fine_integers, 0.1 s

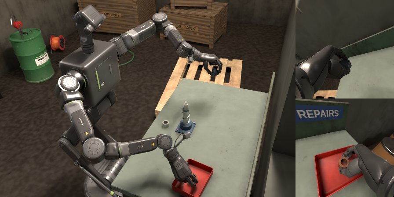R 635 -213 35, 33 29 -90, 65 -76 0, 32, tips 15 21 124, 23 68 125, 6 69 125, -10 42 56, -22 42 51. L 567 366 253, 39 10 -91, -83 -38 -40, 28, tips 15 -25 124, 22 -68 125, 7 -68 126, -10 -43 56, -22 -42 51. Base. Camera 870 -956 1072, -40 70 -59, 89 44 -8
63549,-21287,3452,-27274,-10149,-6370,3243,1505,2117,12431,2336,6797,12529,571,6923,12547,-993,4199,5619,-2187,4207,5092,56715,36590,25275,-23460,15386,-4005,2805,1491,-2496,12444,2235,-6793,12508,737,-6808,12590,-1009,-4311,5574,-2194,-4177,5059,0,0,0

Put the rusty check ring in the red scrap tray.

63463,-21350,2540,-27278,-10148,-6380,1770,1708,4401,11835,2197,5719,12245,624,5848,12164,-1005,4218,5610,-2152,4209,5077,56690,36582,25351,-23459,15384,-4009,1355,1686,-4630,11840,2165,-5743,12226,567,-5766,12214,-1040,-4250,5597,-2133,-4133,5091,0,-1,0
